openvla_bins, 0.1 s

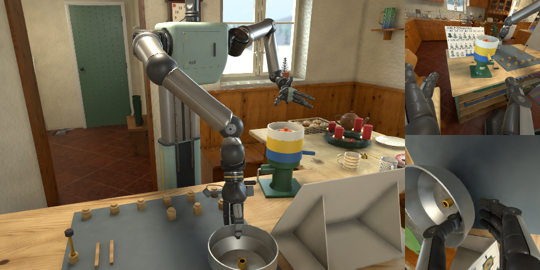R 101 286 864, 4 99 -11, -5 11 99, 24, tips 0 -22 145, 23 20 147, 0 20 147, -23 20 146. L 444 -156 1452, -9 56 -83, -99 -2 10, 126, tips 0 74 145, 23 -103 129, 0 -73 147, -23 -102 129. Base. Camera 607, -2 -95 -31

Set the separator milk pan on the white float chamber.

128 128 128 128 128 128 31 128 129 128 128 128 128 128 127 128 128 127 128 128 128 128 128 128 128 255 128 128 128 128 128 128 128 128 128 128 128 128 128 128 128
